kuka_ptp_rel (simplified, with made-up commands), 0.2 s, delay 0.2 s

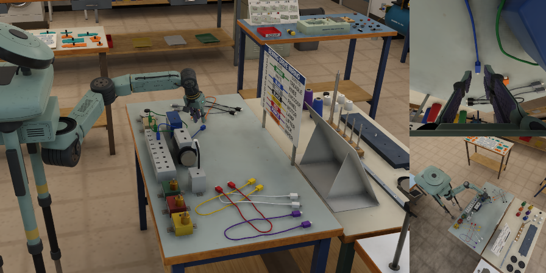R joints -70 104 90 73 -87 -80 -52, 799 397 71, 26 28 -93, -74 67 0, 26. Torso joints 581. Base. Camera 480 -1532 1060, 15 86 -49, 99 -17 1

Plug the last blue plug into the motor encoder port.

PTP_REL {A1 0.15, A2 -1.42, A3 0.58, A4 -0.04, A5 1.13, A6 0.80, A7 -0.17}
